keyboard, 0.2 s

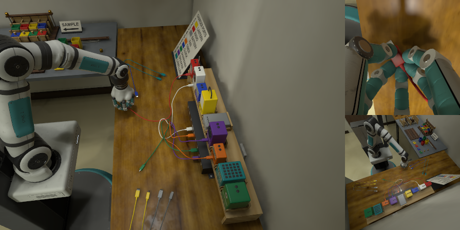R -227 873 752, -3 100 3, 71 4 -70, 11, tips 0 -25 146, 13 -5 148, 6 6 147, -6 6 147, -14 -5 148. Base. Camera 906, 1 78 63, 100 -1 0

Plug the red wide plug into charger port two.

> d1 s1 x11 thumb 0 2 -1 index -3 1 -1 middle -2 -2 -2 ring 2 -2 -2 little 2 1 -1
